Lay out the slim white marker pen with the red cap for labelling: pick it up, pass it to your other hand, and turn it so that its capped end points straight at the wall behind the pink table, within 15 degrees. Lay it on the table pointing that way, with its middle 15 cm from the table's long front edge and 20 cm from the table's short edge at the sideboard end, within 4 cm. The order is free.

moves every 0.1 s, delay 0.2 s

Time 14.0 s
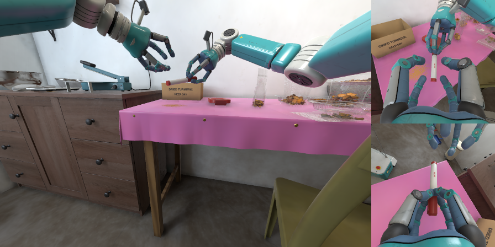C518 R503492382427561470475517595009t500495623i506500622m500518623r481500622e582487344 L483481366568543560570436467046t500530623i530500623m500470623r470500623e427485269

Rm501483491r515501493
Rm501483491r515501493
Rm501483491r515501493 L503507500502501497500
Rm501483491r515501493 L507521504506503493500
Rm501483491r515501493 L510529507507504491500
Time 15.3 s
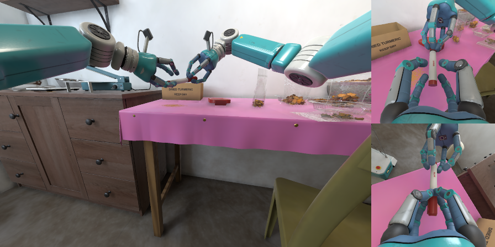C518 R503492382427561470475517595009t500495623i506500622m500518623r481500622e582487344 L488494369574530560561432458030t500522623i521500624m500479624r479500624e432496268

Rm501483491r515501493 L500500499t500495500i494500500m500501500r501500500
Rm501483491r515501493 Lt500495500i494500499
Rm501483491r515501493 Lt500495500i494500500m500500499r500500499
Rm501483491r514501493 Lt500495500i494500500m500501499
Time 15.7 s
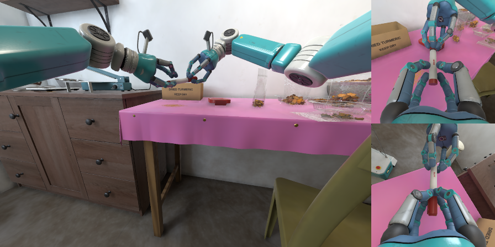C518 R503492382427561470475517595009t500495623i506500622m500518623r481500622e582487344 L487495369574530560561432458022t500516623i515500624m500480624r480500624e432496268

Rm501483491r514501493 Lt500495500i495500500r501500499
Rm502483491r515501493 Lt500495500i494500500
Rm502483491r515501493 Lt500495500i494500500
Rm502483491r514502493 Lt500495500i494500500
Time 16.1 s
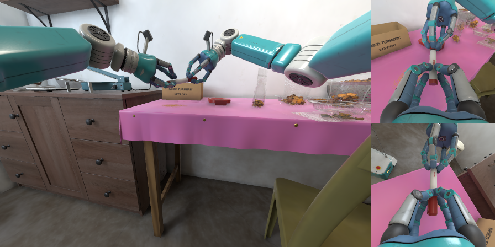C518 R503492382427561470475517595009t500495623i506500622m500518623r481500622e582487344 L488495369574530560561432458016t500510623i509500624m500480624r480500623e432496268

Rm502483491r514502493 Lt500494500i495500499
Rm502483491r514502493 Lt500497498i494500496m500506498r505500498
Rm502483491r515502493 Lt500496496i492500495m500507497r506500497
Rm502483491r515502493 Lt500494495i489500493m500511496r510500496
